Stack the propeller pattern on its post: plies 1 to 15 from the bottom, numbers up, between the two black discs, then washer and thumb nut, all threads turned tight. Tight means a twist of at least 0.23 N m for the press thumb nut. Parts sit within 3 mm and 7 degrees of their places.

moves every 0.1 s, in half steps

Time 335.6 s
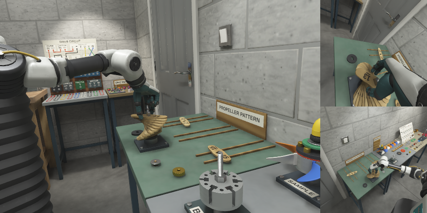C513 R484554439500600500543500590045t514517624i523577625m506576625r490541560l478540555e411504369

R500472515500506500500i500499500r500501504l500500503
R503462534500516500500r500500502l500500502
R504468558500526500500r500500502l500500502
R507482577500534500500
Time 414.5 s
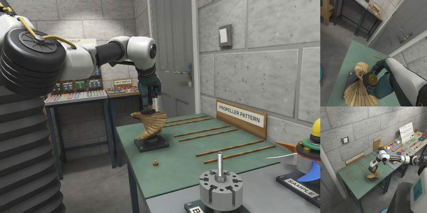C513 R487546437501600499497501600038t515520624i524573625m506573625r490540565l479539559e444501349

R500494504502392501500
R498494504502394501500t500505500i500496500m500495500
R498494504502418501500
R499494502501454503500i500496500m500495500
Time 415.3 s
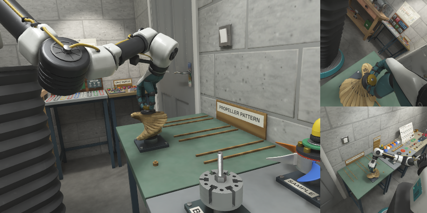C513 R487546438500600500446500584030t515522624i524567625m506567626r490540566l479539559e449504362

R499498497500606500500t500508498i499498499m500496498r500500499l500500499
R500498500501604498500t501513497i499495498m500493497r500500497l500500497
R499498502501602498500t501514497i499493498m500491497
R499496502501604498500r500500497
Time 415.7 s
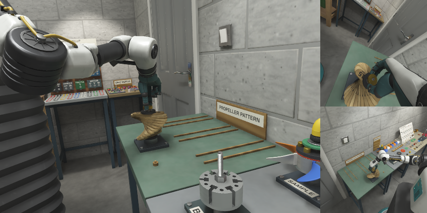C513 R487546437500600499511501599027t515525624i524567625m506568626r490540564l479540557e442502348

R499496502501608498500r500500497l501501498
R499498502500610500500t500510498i499494499r500500497l501501498
R502496501498612499500t500508498i499495499m500492497r500500497l501501498
R500498500498614499500t500509498i499494499r500500497l500500498
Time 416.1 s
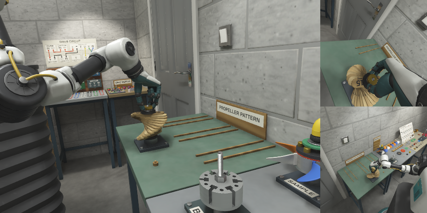C513 R487546438499600501568500574027t515525624i524567625m506568626r490540561l479540555e423519359

R500498500496616498500t500508498l500500498
R500498500496618498500i499495499m499493498r500501498l500500498
R498498499496620500500t500510498m499492498l500501498
R499496497498622499500t500511497i499494498m499491497r499501499
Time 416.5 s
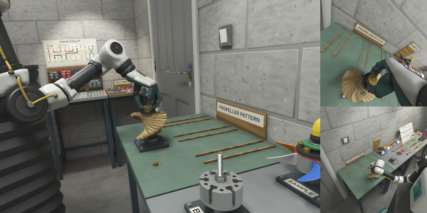C513 R487546438499600501600501505028t515525624i524567625m506568626r491540558l479541553e408528388

R499498497498622499500t501512497r499501499
R498496499496590498500i499493498
R496496498496548500500m500491497r500501499
Rr500501499
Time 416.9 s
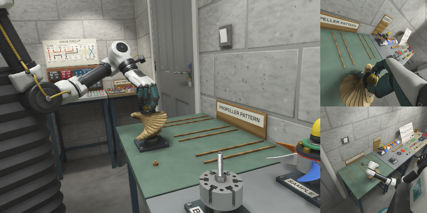C513 R487546438500600500579500438027t516526624i524567625m506568626r490541557l479541551e410526405

R496496498500500500500
hold
hold
R496496498500496500500t499508498i499496499m500494498
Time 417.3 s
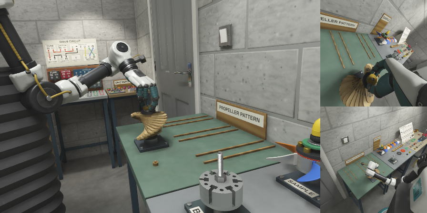C513 R487546438500600500578500438027t516526624i524567625m506568626r490542556l479541551e410526405

R498498499500484500500t500502500i500499500m500498500
R498498499500446500500t500498500i500501500m500501500
R498498499500406500500t500496500i500503500m500503500
R499498497500380500500i500503500m500504500
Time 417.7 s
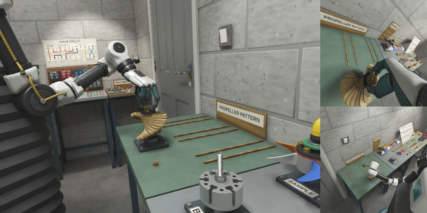C513 R487546438499600500593500464031t516524624i524569625m506570626r490542556l479541551e407528398

R499496497500374500500
R500496500501376498500i500502500m500503500r500500501l500500501
R499496502503378499500t499499500m500501499r500500503l500499502
R499496502502380501500i500502500r500499503l500498505
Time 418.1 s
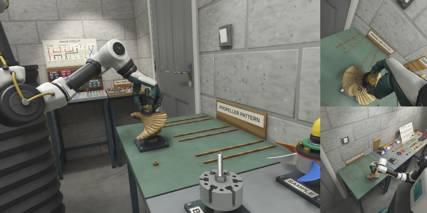C513 R487546437500600499590500544036t516521624i524572625m506574626r490542558l478541552e415525371

R497494501502384501500r500498507l500499503
R497494503502388501500r500499505
R497496503502392501500i499500500r500500504l501499503
R498496504502394501500r500500502
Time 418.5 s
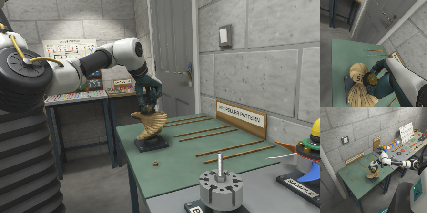C513 R487546437500600499544501590037t515521624i524573625m506574625r490540563l478540555e436507349

R501494503502398501500r500500502l501499503
R501494503502400501500l500500502
R501494503502396501500r500500501
R501494503502390501500i500499500m500499500
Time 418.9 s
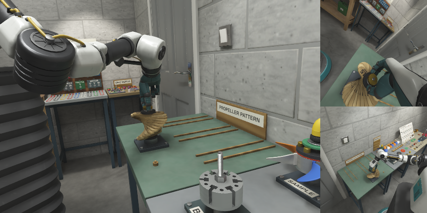C513 R487546437501600499478501598037t515521624i523573625m506574625r490540566l479539559e447502354

R498494504502408501500t500504500i500495500m500495500
R498494504501438503500
R497496501499480502500i500495500m500495500
R498496499500514500500t499498500i500495500m500495500
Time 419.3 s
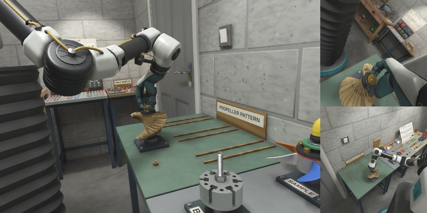C513 R487546438500600500431500573031t516523624i523568625m506569625r490540566l479539559e449506368

R499498497498552499500i500495500m500495500
R499498497498584499500i500501500m500498500
R499498497498602499500t501506500i500498499m500498499r500500499
R501498498500604500500t501512498i499495498m500495497r500500497l501500498
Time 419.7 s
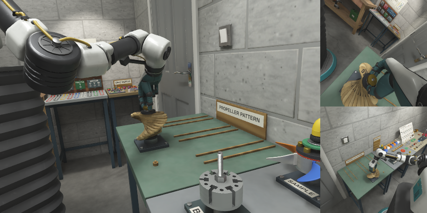C513 R487546437500600499471501596031t515522624i524567626m506568626r490540566l479539559e447502354

R500498500500602500500t501515497i499492498m500492497l501500497
R499496502501602498500r500500497
R499496502501606498500t501511498r500500497l501500497
R499496502501610498500r500500497
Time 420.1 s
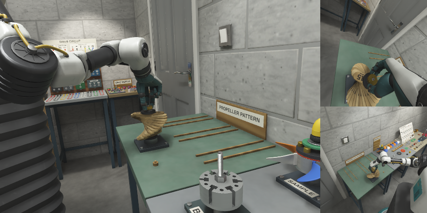C513 R487546437499600499530501596027t515525624i524567625m506568626r490540563l479539557e436507348

R500496500499612497500r500500497l500500498
R502496501498612499500r500500497l500500498
R500498500498616499500
R500498500498618499500r500501498l500501498
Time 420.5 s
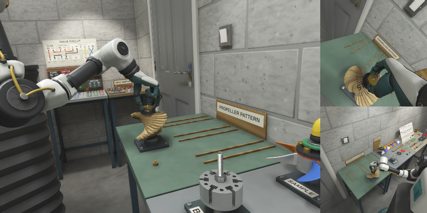C513 R487546438499600501586501551027t515525624i524566625m507568626r490540559l479539554e415525370

R501496498496622498500
R499496497496622500500
R499496497496622500500r499501499l500501499
R498496499496606498500
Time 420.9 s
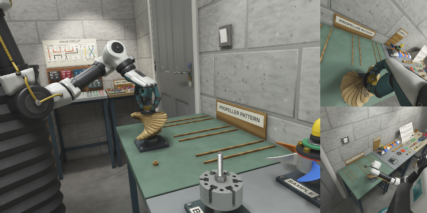C513 R487546438499600501593501463027t515525624i524566625m507568626r490541557l479540552e408527398

R496496498496566498500
Rt503511497m499491497r500501499l500501499
hold
hold
